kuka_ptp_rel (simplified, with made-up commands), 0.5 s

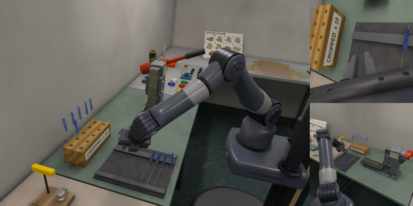R joints -42 55 60 -40 67 127, 582 297 91, 43 -40 -81, -87 -42 -25, 18. Torso joints 462. Base. Camera 330 963 660, 20 -87 -46, -96 -26 6

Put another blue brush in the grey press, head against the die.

PTP_REL {A1 4.00, A2 -6.15, A3 8.22, A4 18.17, A5 -3.80, A6 0.50}
